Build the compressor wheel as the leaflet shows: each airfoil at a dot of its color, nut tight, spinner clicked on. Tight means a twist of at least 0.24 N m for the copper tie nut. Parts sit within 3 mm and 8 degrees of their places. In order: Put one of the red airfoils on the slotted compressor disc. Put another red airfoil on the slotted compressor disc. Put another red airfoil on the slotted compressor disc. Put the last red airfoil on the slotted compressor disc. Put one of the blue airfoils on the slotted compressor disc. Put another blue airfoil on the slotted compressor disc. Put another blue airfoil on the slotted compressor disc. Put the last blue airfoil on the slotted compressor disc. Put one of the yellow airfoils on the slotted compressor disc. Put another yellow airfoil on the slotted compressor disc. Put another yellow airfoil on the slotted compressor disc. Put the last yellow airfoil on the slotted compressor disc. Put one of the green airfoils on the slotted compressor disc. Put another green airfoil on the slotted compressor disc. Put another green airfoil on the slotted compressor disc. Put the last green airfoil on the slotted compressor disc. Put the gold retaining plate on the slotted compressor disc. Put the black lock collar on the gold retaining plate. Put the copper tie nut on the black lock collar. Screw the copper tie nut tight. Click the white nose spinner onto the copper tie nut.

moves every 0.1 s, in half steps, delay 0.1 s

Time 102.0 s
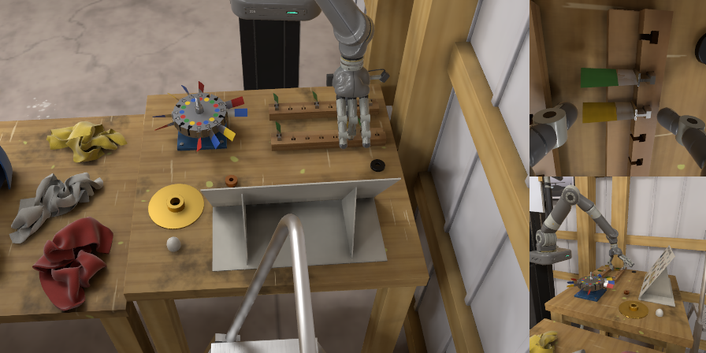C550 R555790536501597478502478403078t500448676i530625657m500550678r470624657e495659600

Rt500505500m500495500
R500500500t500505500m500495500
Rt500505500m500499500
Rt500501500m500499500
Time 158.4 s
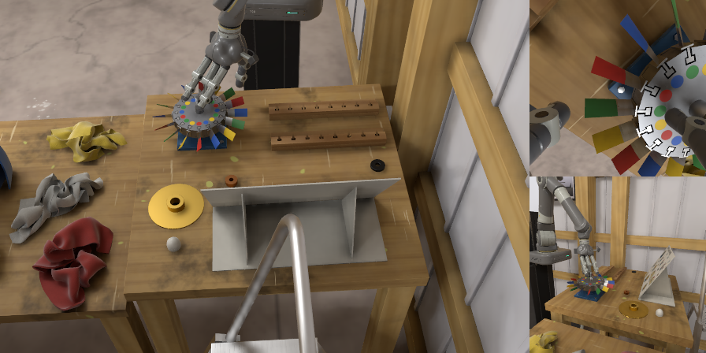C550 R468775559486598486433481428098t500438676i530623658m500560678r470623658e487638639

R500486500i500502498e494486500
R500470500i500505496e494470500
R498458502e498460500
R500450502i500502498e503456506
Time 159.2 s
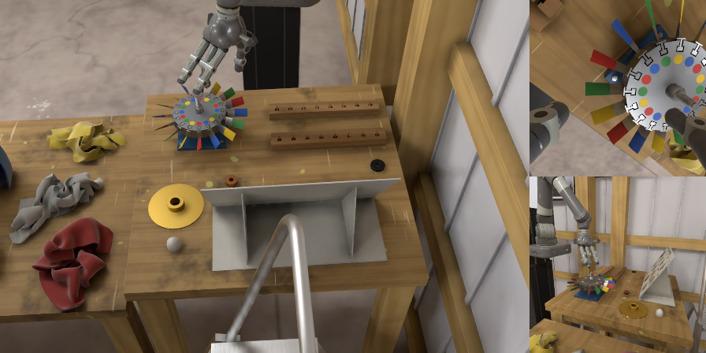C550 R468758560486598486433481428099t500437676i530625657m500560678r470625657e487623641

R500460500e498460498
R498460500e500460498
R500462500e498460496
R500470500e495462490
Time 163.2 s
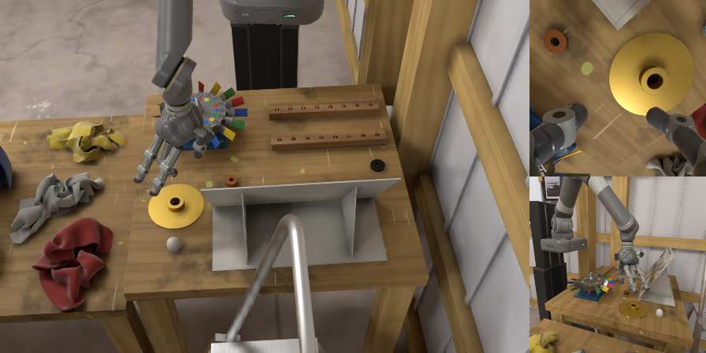C550 R444774484497600497432496427060t500457676i530625657m500540678r470623658e457640559

R457556438504500494500
R471546459502500498500
R486536479500500500500
R497518494
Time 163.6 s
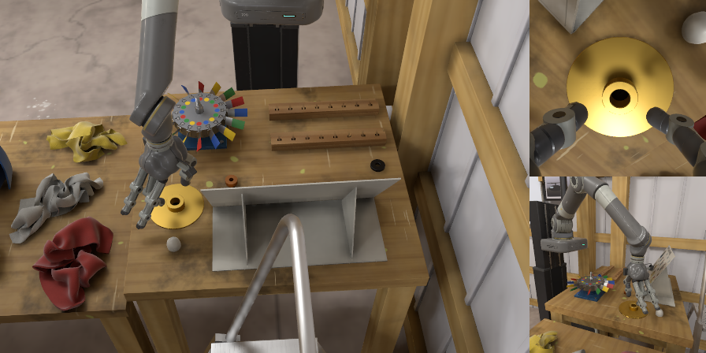C550 R437786475500600501432501427060t500457676i530625657m500540678r470623658e452654550

R500504500
hold
hold
hold
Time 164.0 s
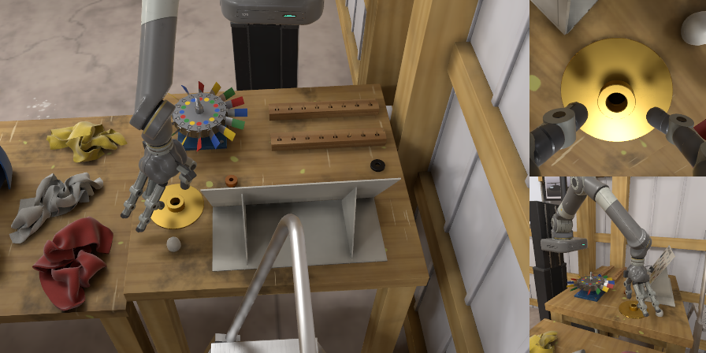C550 R437786475500600500432500427060t500457676i530625657m500540678r470623658e452654550

R500500500
R502508498
R504524498
R504534498
R500532498
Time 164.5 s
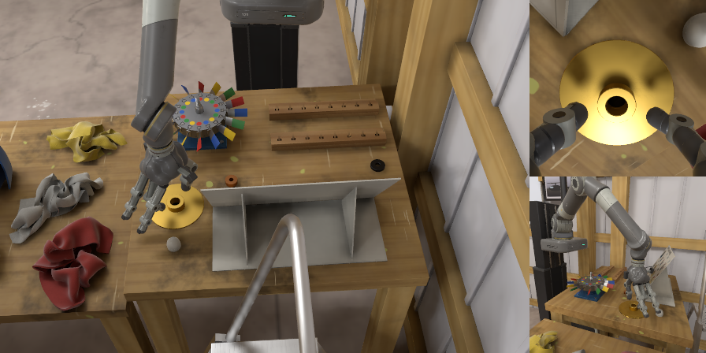C550 R438789474500600500432500426060t500457676i530625657m500540678r470623658e452657548

R498522500
R500510500
hold
hold
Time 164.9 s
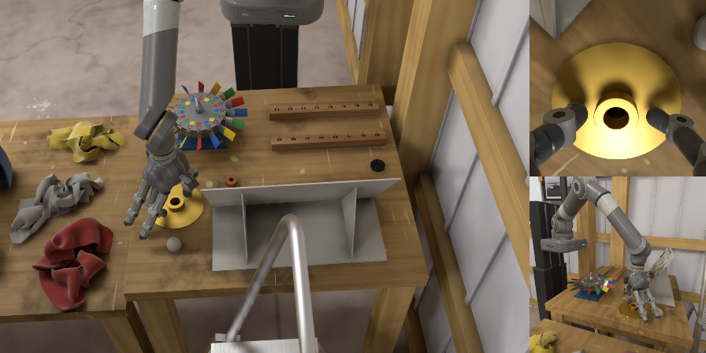C550 R438793474500600500432500426060t500457676i530625657m500540678r470623658e452659547

hold
Rt500505500m500495500
hold
Rt500505500m500495500
Rt500505500m500495500
Rt500505500m500495500
Rt500505500m500495500
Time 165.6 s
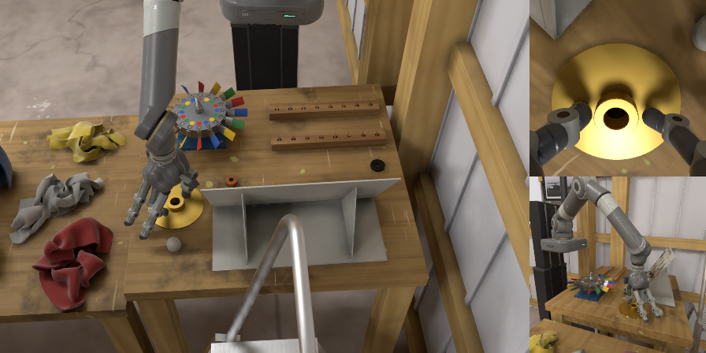C550 R438793474500600500432500426048t500462676i530625657m500535678r470623658e452659547

Rt500505500m500495500
Rt500501500m500495500
Rt500499500m500495500
Rt500506499i500499501m500492498r500501499
Rt500517495i500494505m500478492r500498502
Rt500527491i500493506m500465485r500494505
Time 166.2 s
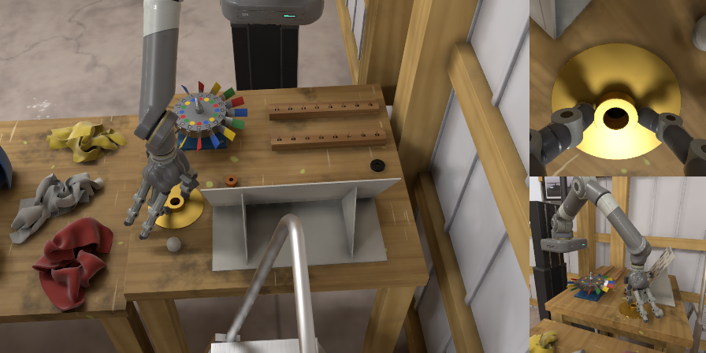C550 R438793474500600500432500426040t500465676i530624657m500529678r470623659e452659547

R500498500t500528490i500493506m500462483r500491507
R500496500t500528490i500492506m500461482r500491507
R500492500i500492506r500493505
R500486500i500492506
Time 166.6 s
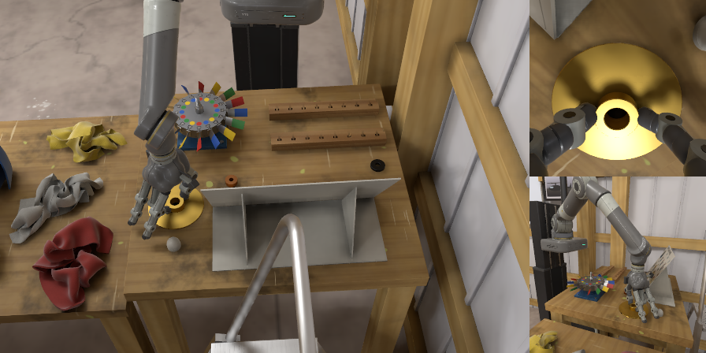C550 R438793474500600500432500426037t500468675i530615665m500528678r470611669e452659547

R500482500i500492505r500499501
R500476502i500492505
R501462506
R503442516i500493504e500460528
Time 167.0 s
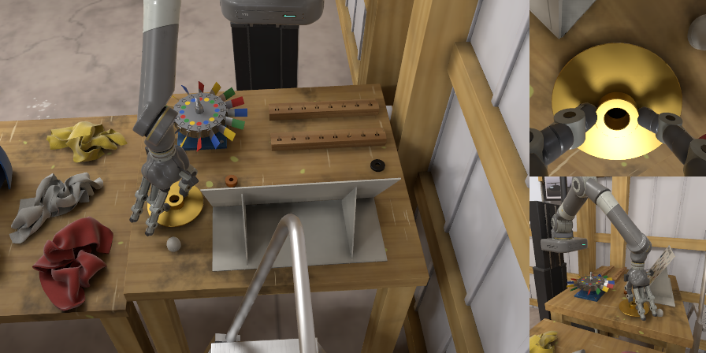C550 R438788474500600500432500426037t500468675i530606671m500529678r470608671e453655549

R505424531
R508406543
R511400557i500497501
R514404567
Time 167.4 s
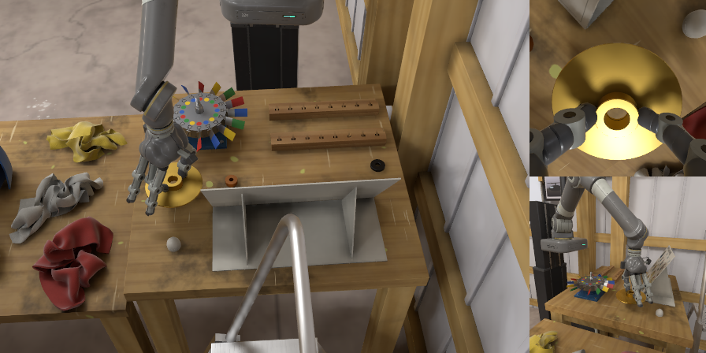C550 R440768484500600499432499426037t500468675i530599675m500529678r470608670e455639561

R515418582i500497501
R518438596i500496501
R521462606
R522482614
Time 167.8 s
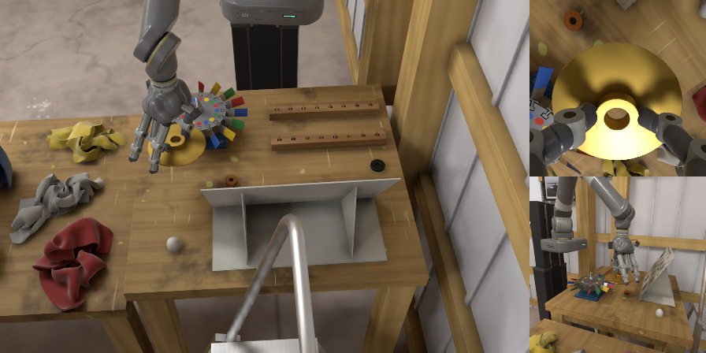C550 R444754504499600499432499426037t500468675i530595676m500529678r470608670e462623579

R522494616e526456572
R522498616
R521500610
R519500602
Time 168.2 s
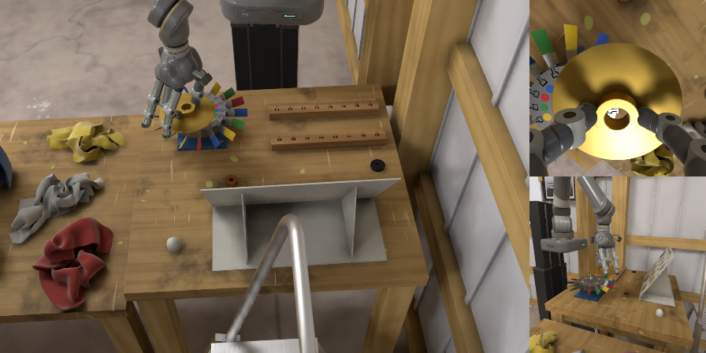C550 R449754529500600499432499426037t500468675i530594676m500529678r470608670e470613595

R515504578
R508512547
R502514520
R502508504
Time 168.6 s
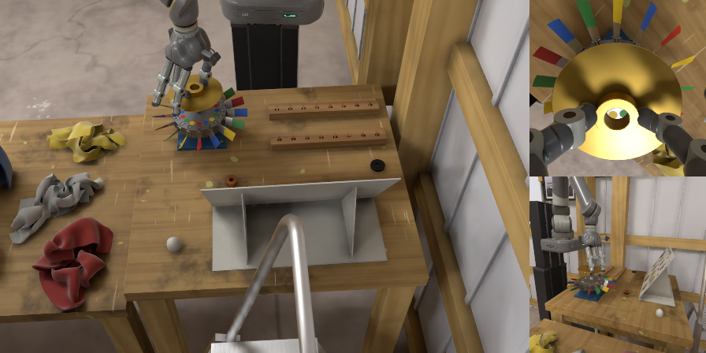C550 R451755541500600500432500426037t500468675i530594676m500529678r470608670e474611601

hold
R500498500
hold
R500506498
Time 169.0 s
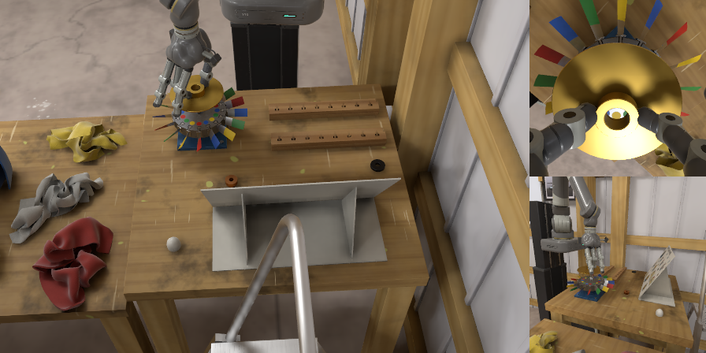C550 R451756541500600500432500426037t500468675i530594676m500529678r470608670e474611600

R502520498
R504530498502500502500
R502536498
R500528500
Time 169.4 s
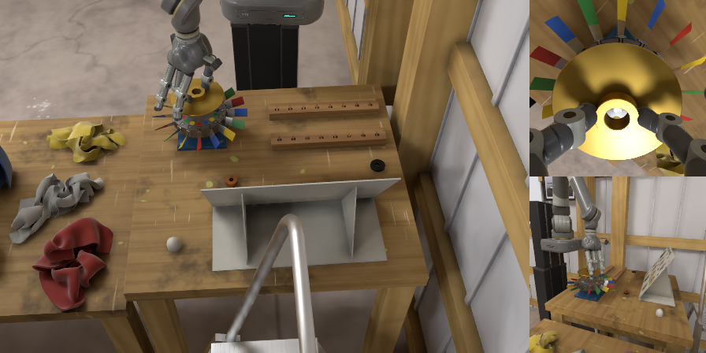C550 R451761541499600501432500426037t500468675i530594676m500529678r470608670e470613595

hold
hold
hold
hold
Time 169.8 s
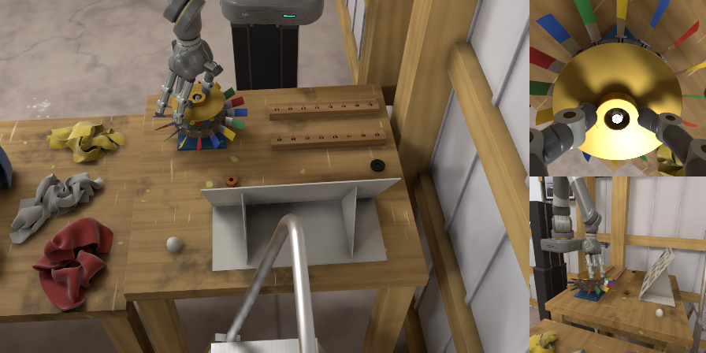C550 R451764541499600501432500426037t500468675i530594676m500529678r470608670e470614594

R500510500498500500500
R500520500
R500526500
R500528500
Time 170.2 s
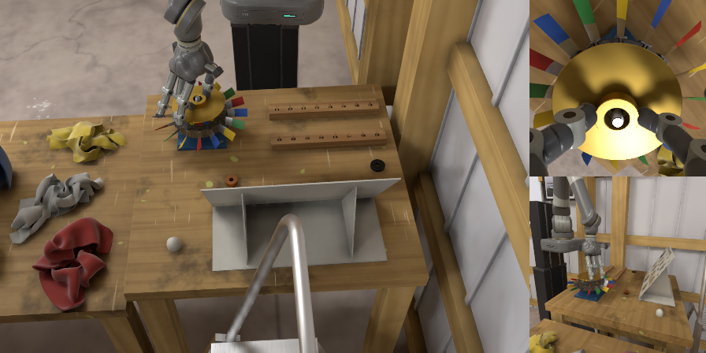C550 R451768541499600500432500426037t500468675i530594676m500529678r470608670e467615591

R502524500
R502516502
R500508500
hold
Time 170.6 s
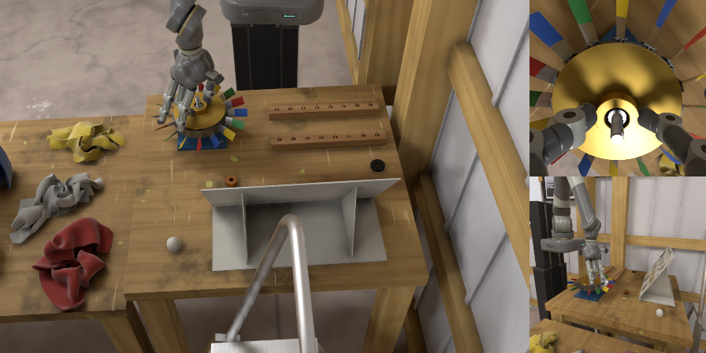C550 R451772541499600500432500426037t500468675i530594676m500529678r470608670e465617588

R500500500
hold
Rt500520493m500469488
Rt500507498m500489497
Rt500499500m500501500
Rt500498500m500502500
Rt500497500m500503500
R500502500t500496500m500503500
Rt500493500i500514493m500507500r500508494
Rt500492500i500517491m500507500
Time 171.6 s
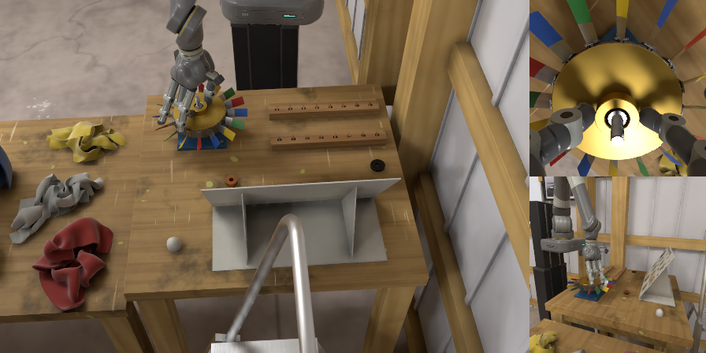C550 R451772541499600500432499426049t500462675i530601673m500535678r470611668e465617588

Rt500493500i500521488m500507500r500508494
Rt500494500i500515490m500505500r500510492
Rt500496501i500512491r500509493
Rt500501500i500509493m500497500
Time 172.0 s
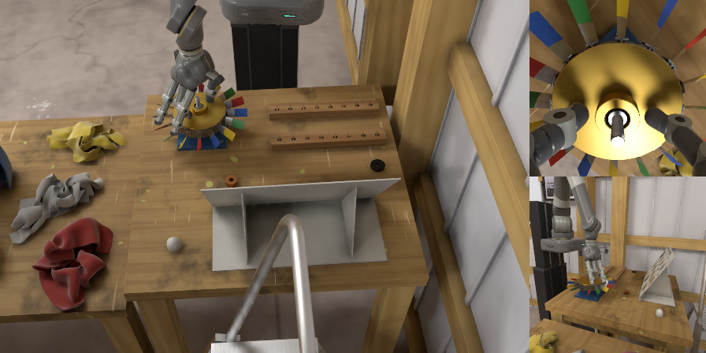C550 R451772541499600500432499426059t500457675i530620661m500540678r470622659e465617588

Rt500511499i500501499m500483497r500500499
Rt500522495i500492506m500469491r500496503
Rt500527493i500492506m500463487r500493506
Rt500495501i500505496m500510502r500508493
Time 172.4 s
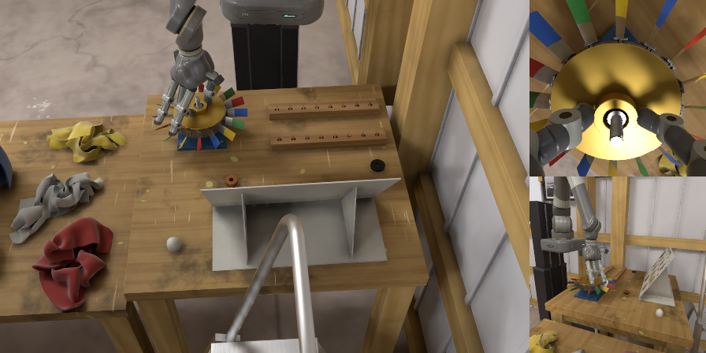C550 R451772541499600500432500426038t500466674i530616664m500528676r470615665e465617588

Rt500493502i500509493m500513503
R500496502t500492502m500514503r500508492
R500480500t500493502
R500470500t500497500m500503500
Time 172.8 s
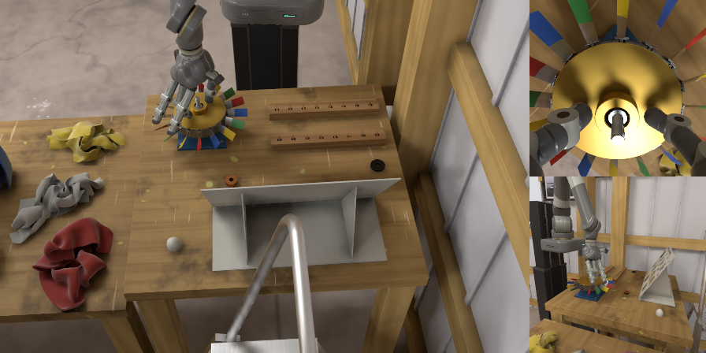C550 R451770541499600500432500427058t500459676i530625657m500541679r470623658e466616590

R500478500t500501500m500498499r500501499
Rm500496499r500500501
Rr500500501
Rr500500501
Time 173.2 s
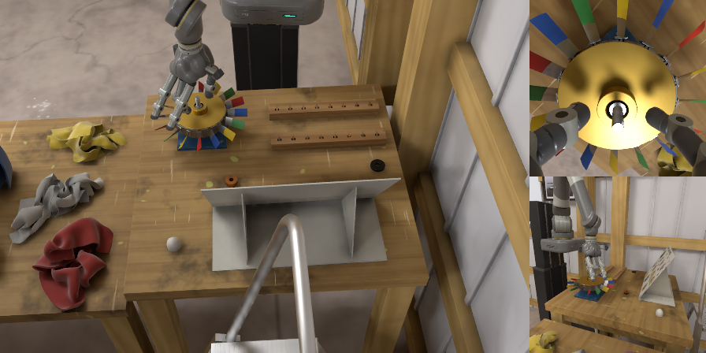C550 R451768541499600500432499426055t500460676i530625657m500539678r470625657e468615592

Rt500499500
Rt500491503m500508503
Rt500473505m500526504r500501499
Rt500457502m500543502
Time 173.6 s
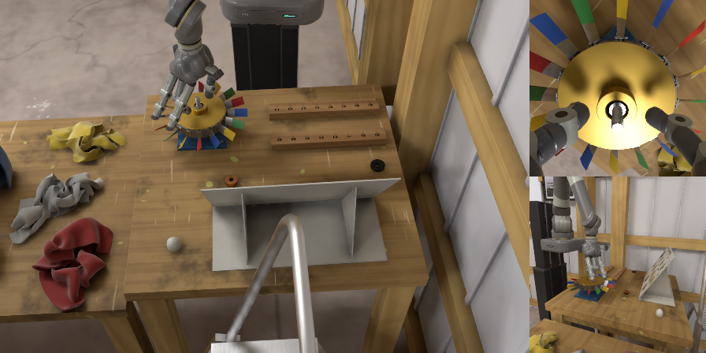C550 R451768541499600500432499426071t500452679i530625657m500547681r470623659e468615592

Rt500459498m500543497
Rt500468495
Rt500484496
Rt500492497m500505499
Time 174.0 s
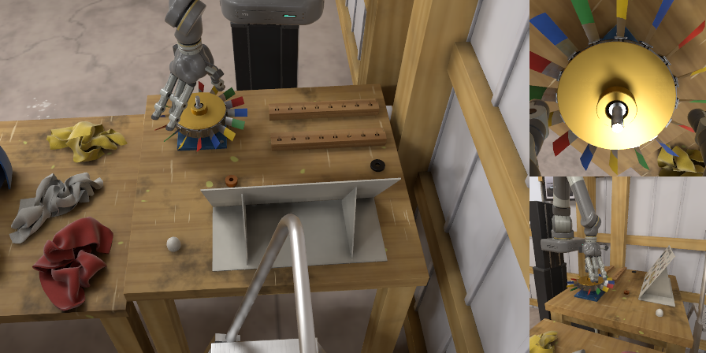C550 R451768541499600500432499426152t500410677i530625657m500589678r470623659e468615592

hold
R502496500t500503499m500495500
R506482499t500511499m500488500
R514472495
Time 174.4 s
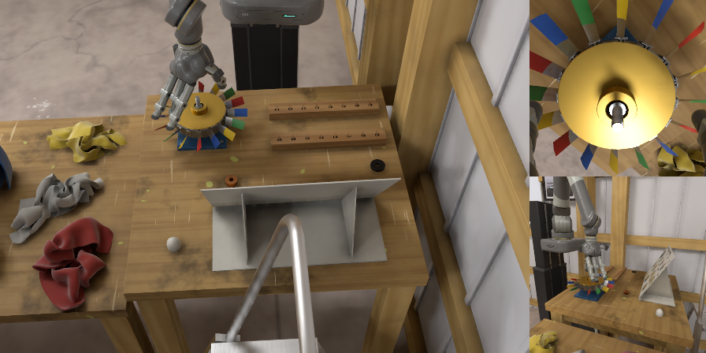C550 R452766541499600500432499427147t500413676i530625657m500584679r470623659e469615593

R541484489500504500500t500510499m500490499
R570506480500508500500t500508500m500489500
R593520472500510498500t500507500m500489500
R607522467500510498500t500507500m500488500e520510460
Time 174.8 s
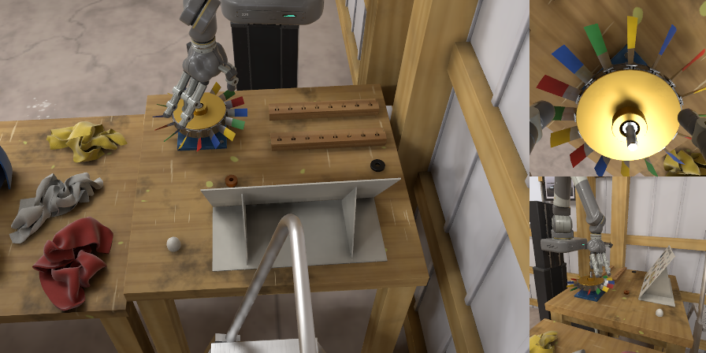C550 R466766536499600500428500430122t500424676i530625657m500571678r470623659e474614590

R613524467500510500500t500506500m500489500e526512454
R613524467500512500500t500507500m500489500
R613524467498512498500t500507500m500488500
R613524467498512498500t500508500m500488500
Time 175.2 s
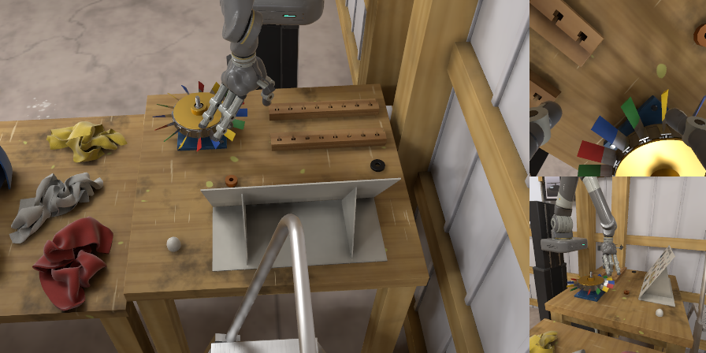C550 R491771529499600500422500437102t500431676i530625657m500557678r470623659e482618579

R611522467498512498500t500509499m500488498
R613524467500510500500t500509499m500488492
R613524467500510500500t500509500m500488487
R613524467498512498500t500509500m500489484
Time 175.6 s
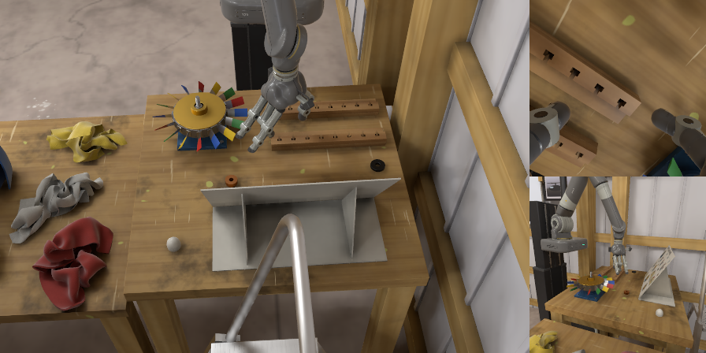C550 R516777521499600501417500444076t500441676i530625657m500541671r470623659e495623568

R613522469498512498500t500510500m500496492e558532461
R611522469498510498500t500510497m500497494e557534463
R609524469498510498500t500512491e563538467
R609524469498512500500t500512486m500499498e565540469
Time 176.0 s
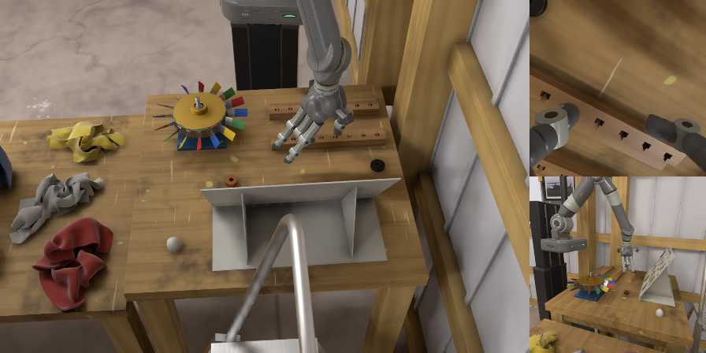C550 R541782514500600500412500452058t500453673i530625657m500534660r470623659e509631559

R607522469498512500500t500511488m500499500e562542473
R603522469498510498500t500509497i500498502m500492497r500499500e562542477
R597520472498508498500t500498502i500499500m500501500r500502498e558542481
R584520475498508498500t500499498e552540484
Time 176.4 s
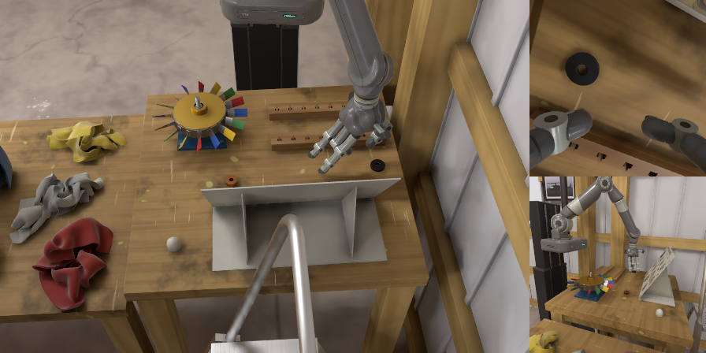C550 R564787507500600500409500459042t500464664i530624658m500530659r470620661e523641553

R555524485498506498500t500499494i500501498
R527524492i500505496m500502501r500505496
R508514497i500505496
R500504500500500500500r500502498
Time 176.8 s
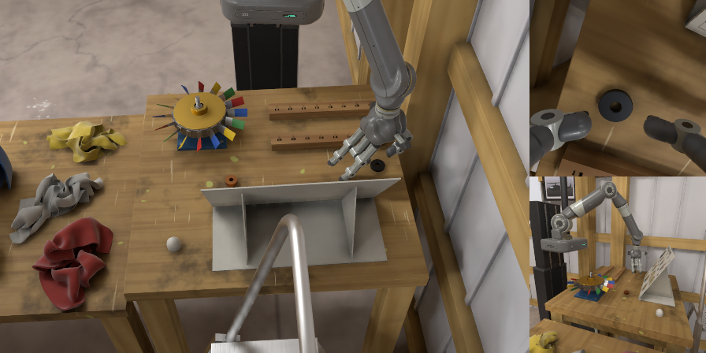C550 R572792505500600500407500462048t500463658i530622659m500535660r470624658e529647551

Ri500503497
hold
R498504500
R500518500
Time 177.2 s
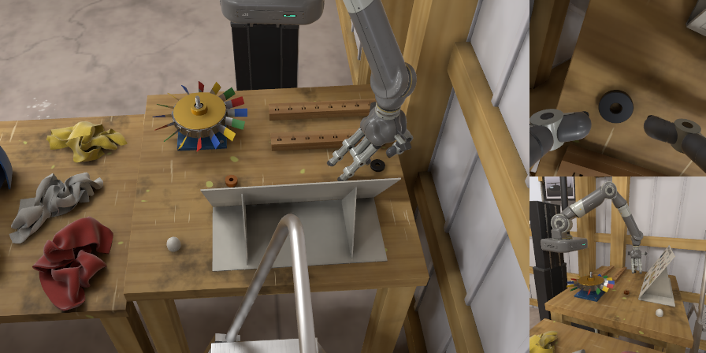C550 R572792505500600500407500462048t500463658i530625657m500535660r470624657e529647551

R500530500
R500534500
R500526500
R500514502
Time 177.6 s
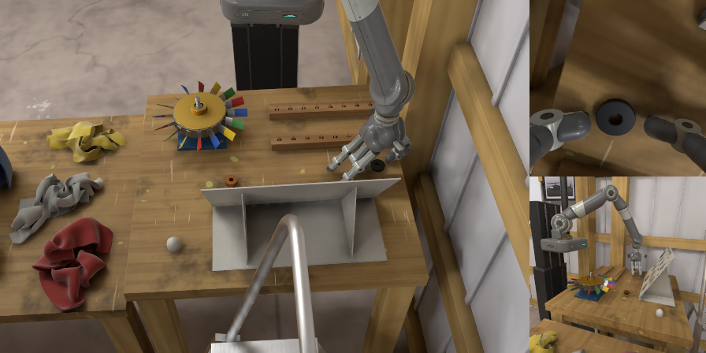C550 R572799505500600500407500462048t500463658i530625657m500535660r470624657e531651549

hold
hold
Rt500504500m500495500
hold
Rt500504500
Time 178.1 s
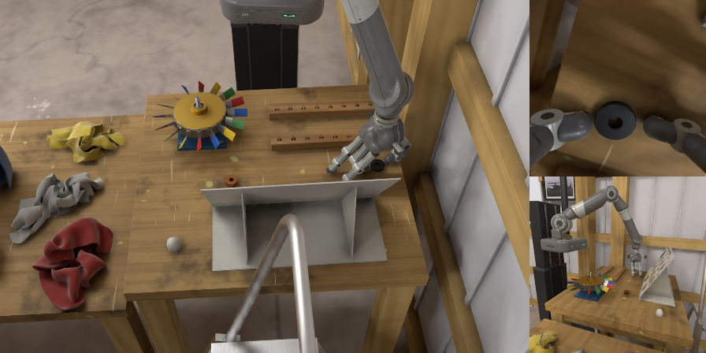C550 R572799505500600500407500462043t500465658i530625657m500532660r470624657e531651549

Rt500505500m500495500
Rt500506500m500495500
hold
Rt500499500m500500501
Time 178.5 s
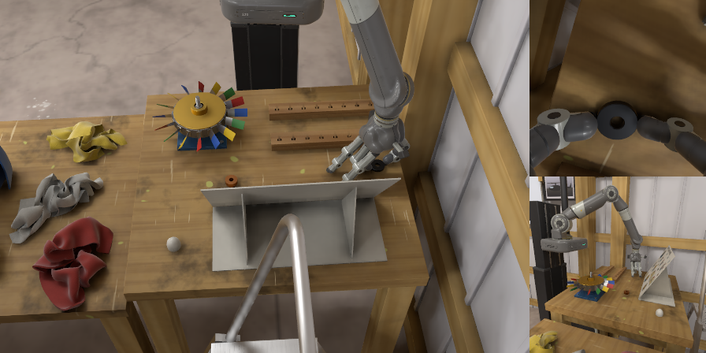C550 R572799505500600500407500462034t500470658i530625657m500528660r470624657e531651549

Rt500500499i500498502m500497499r500498501
Rt500502499i500493506m500494498r500494505
Rt500504498m500492497r500493506
Ri500492506m500493497r500492506
R500498500t500505499i500492506m500493498r500492506
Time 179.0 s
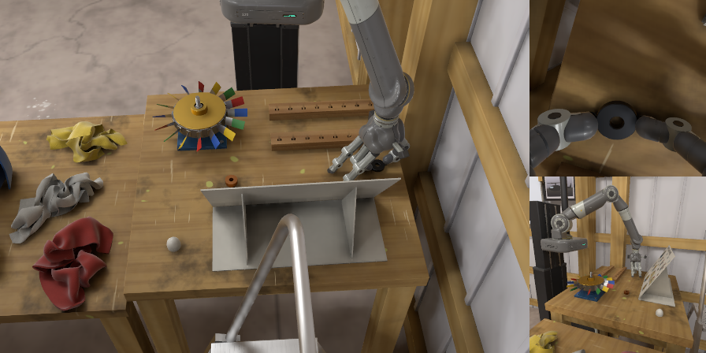C550 R572799505500600500407500462033t500470657i530620661m500526659r470620661e531651549

R500496500t500503499i500492506m500496499r500492506
R500492500i500492506r500492505
R500490500t500503499i500492505r500492505
R500482500t500504499m500496499r500492505
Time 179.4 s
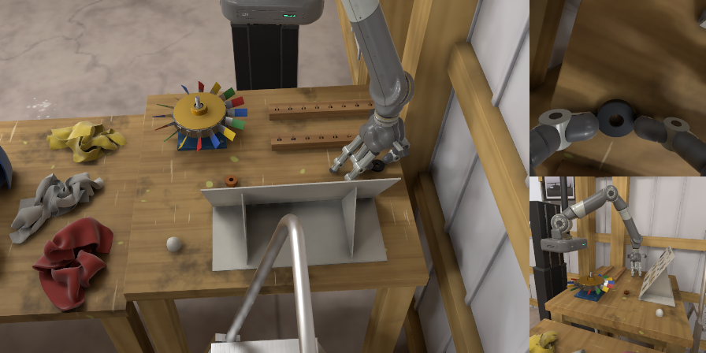C550 R572797505500600500407500462030t500470657i530612667m500525659r470611667e531650549

R496474502t500505499i500494504m500495499r500494504
R484468505i500493504m500493498r500494504
R465468509t500505498i500492504m500492497r500493504
R430470520t500505498i500494503r500493504
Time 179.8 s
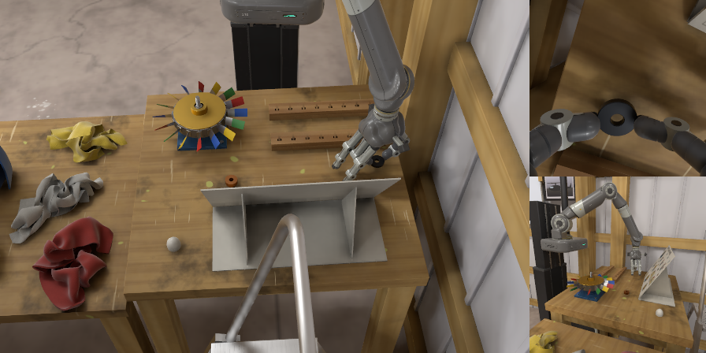C550 R568791506500600500407500462030t500471658i530602673m500525660r470603673e527644552

R399470530t500506498i500494503r500494503e434448520
R383468534i500495502r500495502
R381466534
R385466534
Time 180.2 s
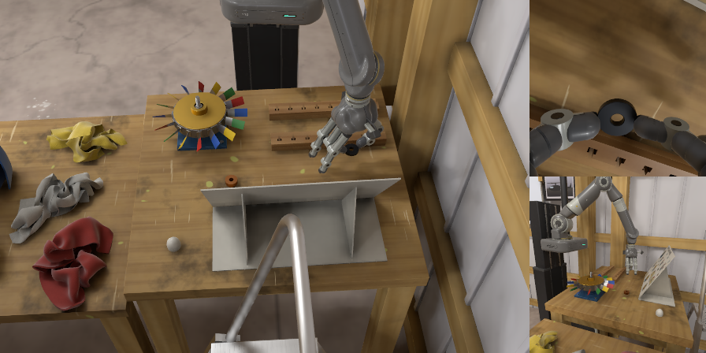C550 R547785512501600499407500462030t500472658i530596675m500525660r470596676e512633558

R383468534
R381468534
R379468536
R381468536e430466548
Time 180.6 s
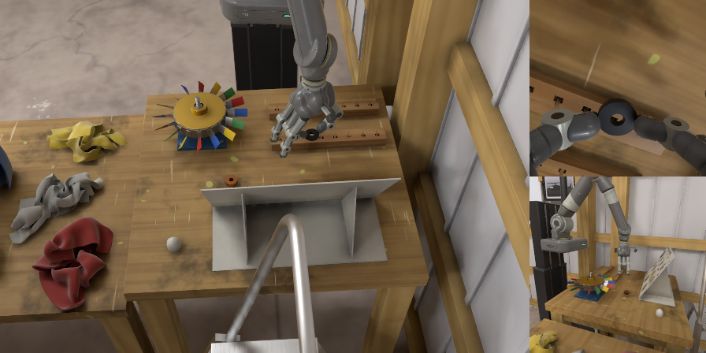C550 R518777521501600499408500462030t500472658i530595676m500525660r470595676e497623568

R381468534
R381468532
R383468534
R383468534
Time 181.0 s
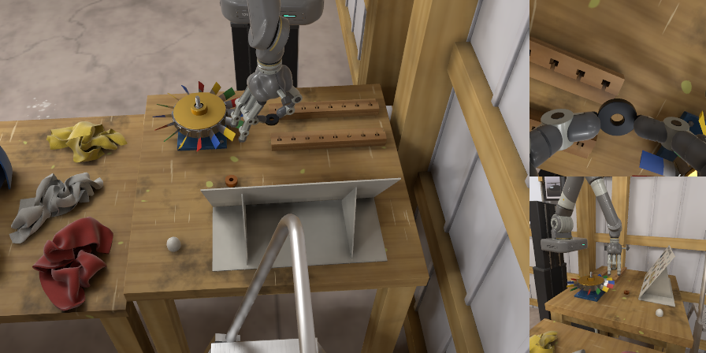C550 R495771528501600499408500462030t500472658i530595676m500525660r470595676e484616581

R385470532
R387470533
R389470533
R393472531
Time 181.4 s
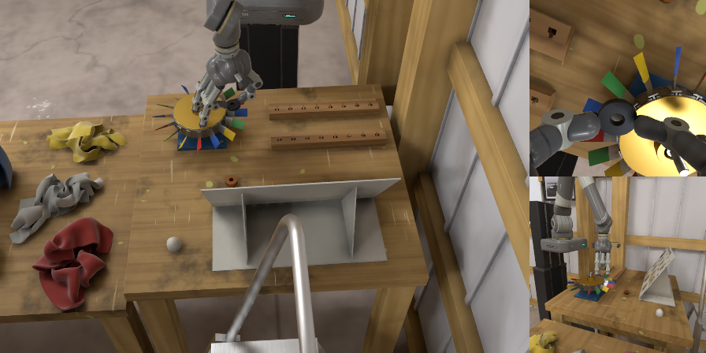C550 R469764536501600499407500462030t500472658i530595676m500525660r470595676e477613592

R405476526
R434492518
R467508509
R490510503
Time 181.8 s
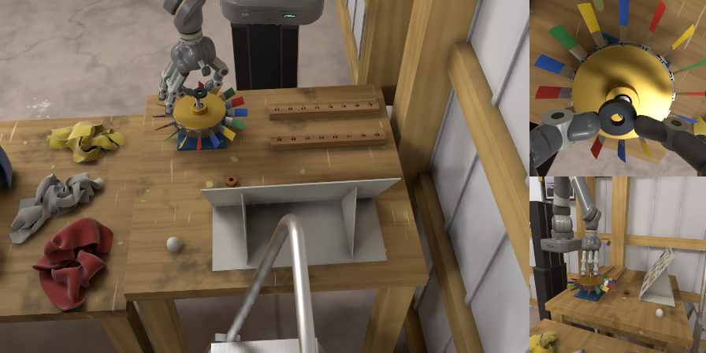C550 R452761541501600500407501462030t500472658i530595676m500525660r470595676e474612595

hold
hold
R500498500
R500500498
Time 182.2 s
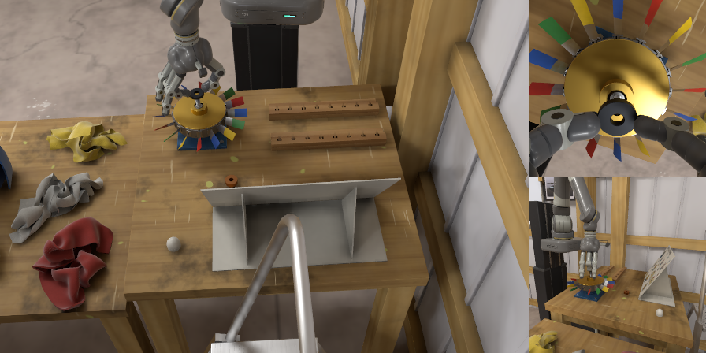C550 R451761541500600500407500462030t500472658i530595676m500525660r470595676e474613595

R500504498504500504500
R502508498505500508500
R502512498503500506500
R500518500e487508487
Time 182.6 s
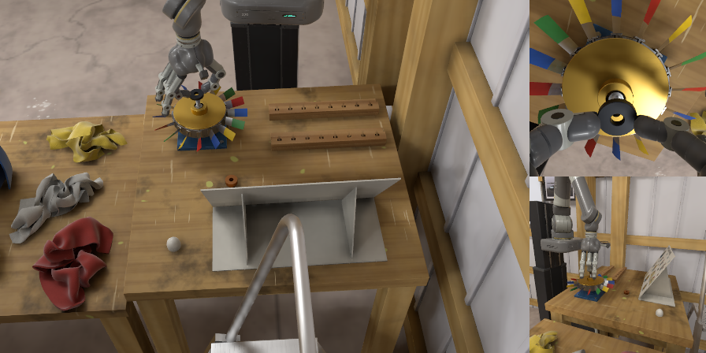C550 R451763541497600502408498462030t500472658i530595676m500525660r470595676e474613592

R498526502
R500530500
R500528498
R500522500
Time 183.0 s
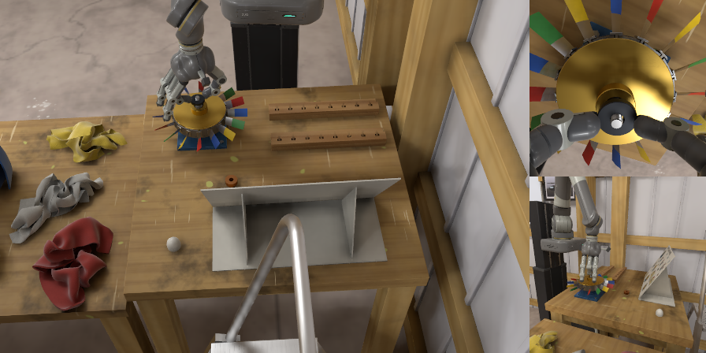C550 R451769541496600503407498462030t500472658i530595676m500525660r470595676e470616588

R500510500
R500502500
hold
hold
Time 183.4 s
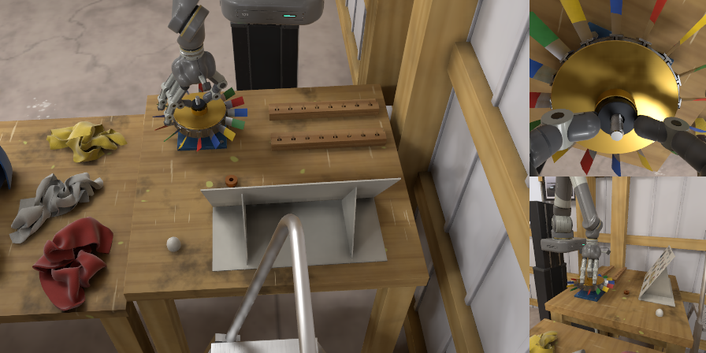C550 R451771541496600503407497462030t500472658i530595676m500525660r470595676e470617587

Rt500504498m500494497r500499500
R500500500t500501499m500498499r500499500
Rt500499500m500501500r500501500
Rt500497500m500503500r500501500
Rt500496500m500504500
Rt500494500i500510495m500507500r500509495
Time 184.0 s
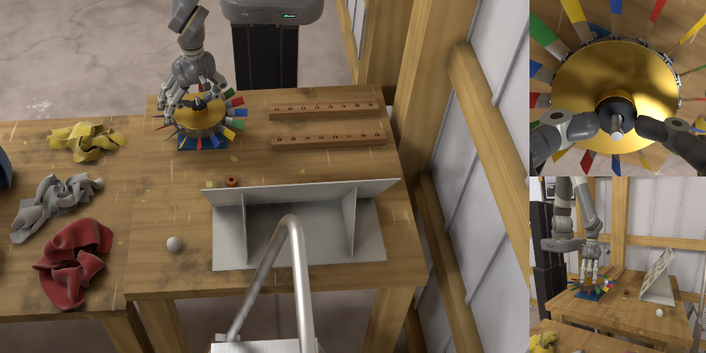C550 R451771541496600503407497462034t500470658i530595676m500527660r470596676e470617587

Ri500519489r500519490
Rr500520488
Ri500514491r500517488
Ri500510493r500510491
